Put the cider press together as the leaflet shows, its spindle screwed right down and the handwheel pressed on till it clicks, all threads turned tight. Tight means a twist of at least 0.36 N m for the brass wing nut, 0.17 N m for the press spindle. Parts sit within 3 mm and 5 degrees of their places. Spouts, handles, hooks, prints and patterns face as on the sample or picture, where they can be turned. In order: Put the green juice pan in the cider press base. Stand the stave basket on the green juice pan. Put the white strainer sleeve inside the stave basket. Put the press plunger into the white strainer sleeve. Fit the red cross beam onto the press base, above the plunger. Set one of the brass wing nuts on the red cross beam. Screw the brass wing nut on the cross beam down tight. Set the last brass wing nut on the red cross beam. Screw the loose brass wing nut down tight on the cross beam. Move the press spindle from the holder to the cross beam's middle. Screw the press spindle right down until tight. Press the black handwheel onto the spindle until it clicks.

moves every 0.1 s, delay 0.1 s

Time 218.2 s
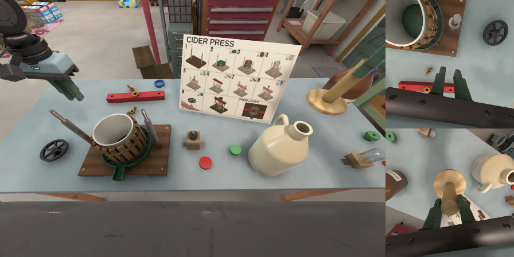C556 R599546323500600501426501432031e631519258 L407573328500600500400500508018e367516261 E500556

R494489494
R498496498
hold
hold
B500501502
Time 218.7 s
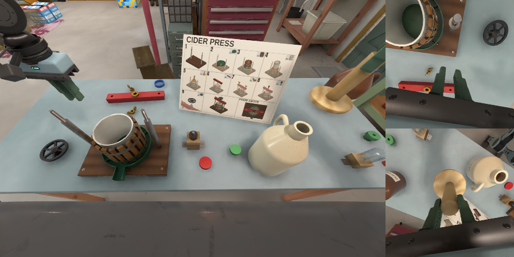C556 R596542321500600500426500433031e630517258 L407573327500600500400500508018e367516261 E500556

B500504506
B501509512
B501514519
B501518525
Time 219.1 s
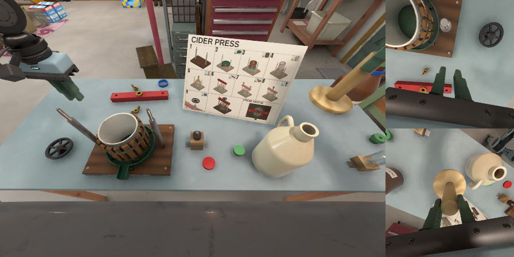C556 R596542321499600500426500433031e631517257 L407573327499600500400499508018e368516262 E500556

B502522531
B502526536
B502529541
B502532545
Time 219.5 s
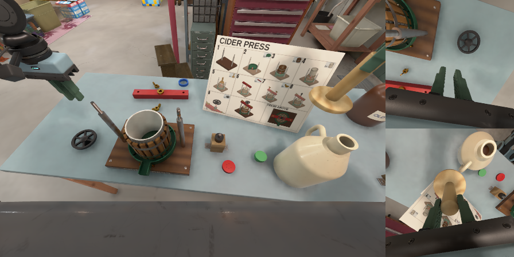C556 R596542321499600500426500433031e633517256 L407573327500600500400500508018e370516263 E500556

B502534548
B501536550
B501537551
B502537552
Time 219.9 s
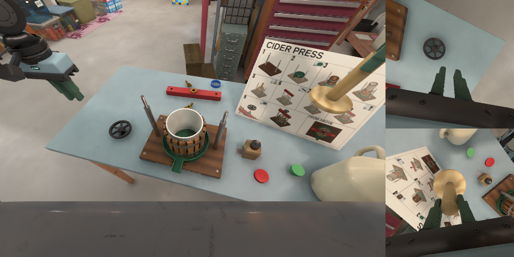C556 R596542321500600500426500433031e633517255 L407573327500600500400500508018e370516263 E500556

B502537552
B502536551
B502535550
B501534547
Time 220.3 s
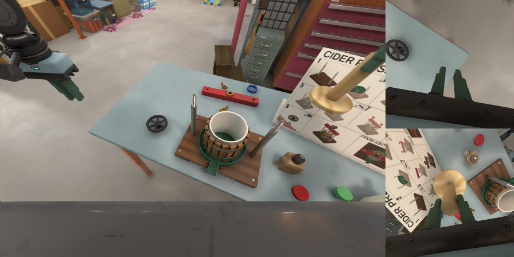C556 R596542321500600500426500433031e633517255 L407573327500600500400500508018e370516263 E500556

B501531543
B502528539
B502524534
B501520529
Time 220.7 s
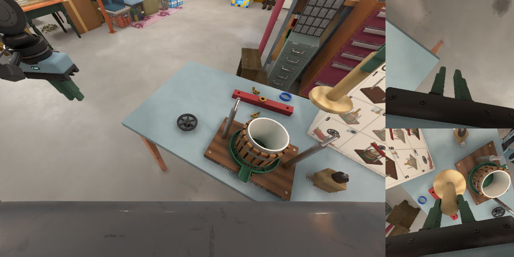C556 R596542321500600500426500433031e633517256 L407573328500600500400500508018e370516262 E500556

B501516524
B501512517
B501508510
B500503504
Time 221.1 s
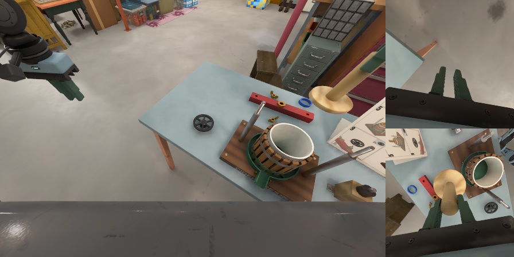C556 R596542321500600500426500433031e631517258 L407573328500600500400500508018e368516261 E500556

R501500500
hold
hold
hold
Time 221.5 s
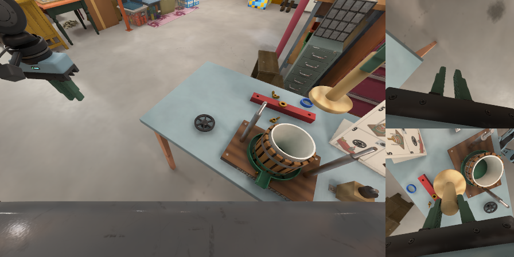C556 R596542321499600500426500433031e630517258 L407573328500600500400500508018e367516261 E500556

R490500492
R481502483
R473503475500501500500
R467503470499502500500
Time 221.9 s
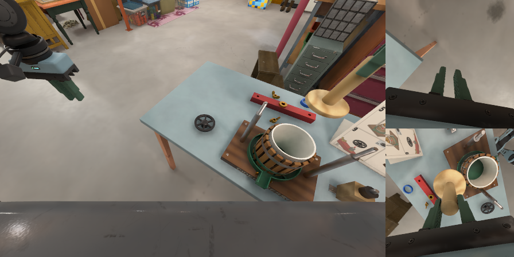C556 R591543316500600500426500433031e631518257 L407573327500600500400500508018e367516261 E500556

R463504466499502500500
R463506466499502500500
R467508469e500495498
R472511475499501501500
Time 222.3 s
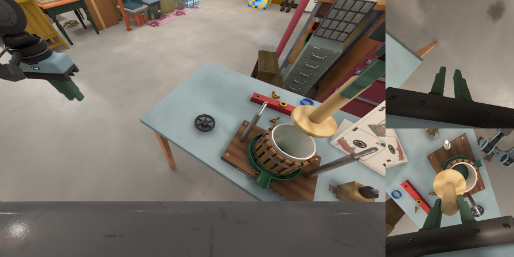C556 R576546302500600499424500435031e632518256 L407573328500600500400500508018e367516261 E500556

R480514483
R487515491
R493510497500500500500
hold
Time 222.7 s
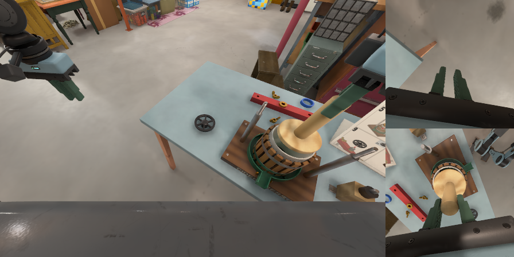C556 R568551295500600499423499436031e631518256 L407573327500600500400500508018e367516261 E500556

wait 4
R501499500
hold
hold
hold
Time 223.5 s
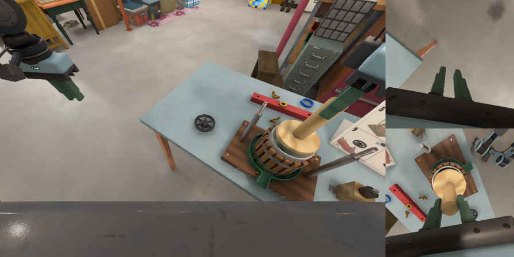C556 R568552295500600499423499436031e631518256 L407573327500600500400500508018e367516261 E500556

R501502500
R502503500
R502504500
R501505500
R501506500
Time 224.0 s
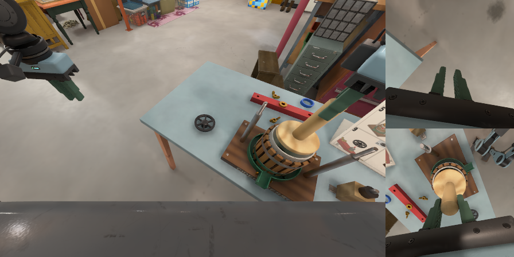C556 R569553295500600499423499436031e632519256 L407573327500600500400500508018e367516261 E500556

R500508500
R500509500
R500511500
R500518500
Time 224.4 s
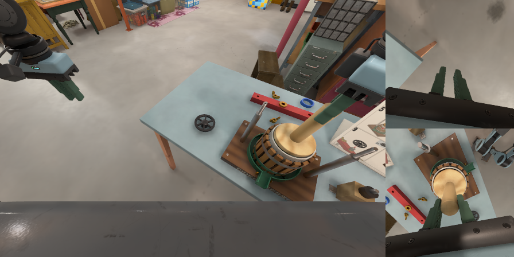C556 R569556295500600499423499436031e632520256 L407573327500600500400500508018e367516261 E500556

R500526500
R500529500
R500529500
R500529500500500499500e502507499
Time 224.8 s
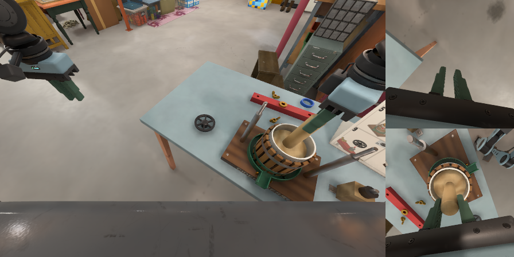C556 R569567295499600499423499436031e634524255 L407573327500600500400500508018e367516261 E500556

R500528499
R500525500
R500522500
R500516500
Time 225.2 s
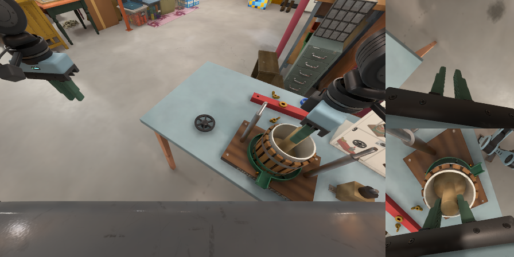C556 R569578295500600499423500436031e634528255 L407573328500600500400500508018e367516261 E500556

R500511500
R500509500
R500507500
R500504500
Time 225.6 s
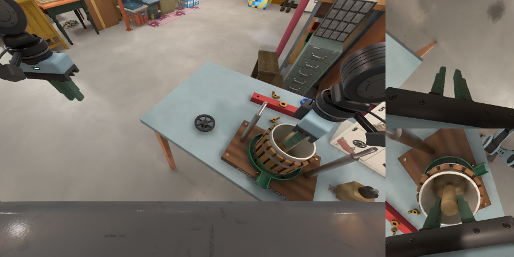C556 R569585295500600499423499436031e634531255 L407573328500600500400500508018e367516261 E500556

hold
hold
R500501500500500500531
hold
